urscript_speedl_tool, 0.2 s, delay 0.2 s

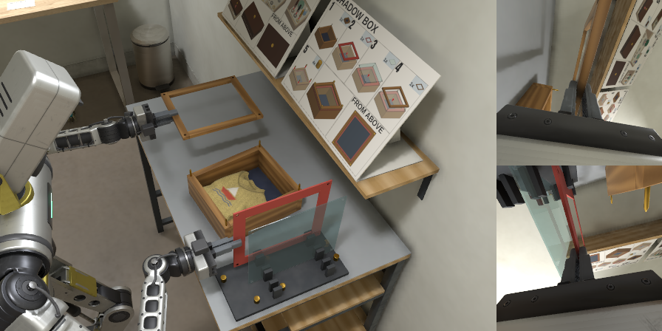R -28 990 689, 91 0 41, -41 -3 91, 3. L -234 969 1163, 92 0 40, 0 -100 0, 11. Base. Camera 1945, 0 72 70, 100 0 0

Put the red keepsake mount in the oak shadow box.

speedl(in_tool([-0.049, 0.001, -0.010, 0.00, 0.00, 0.00]), a=5) # right
rq_move(255) # right
speedl(in_tool([0.000, 0.000, 0.000, 0.00, 0.00, 0.00]), a=5) # left
rq_move(255) # left
set_base([0.000, 0.000, 0.00])
